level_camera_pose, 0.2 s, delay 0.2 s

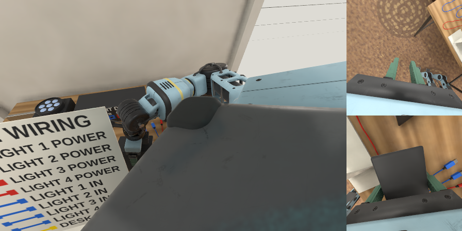R -145 491 258, -16 99 0, -4 0 100, 92. L -464 234 -460, -29 94 18, 54 0 84, 30. Base. Head -58 48. Camera 565, 0 74 67, 100 0 0
R464623314484599500496500600092 L384558135471594518554500584030 B500500500 E500500

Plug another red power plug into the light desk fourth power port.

R464624315485599501496499600082
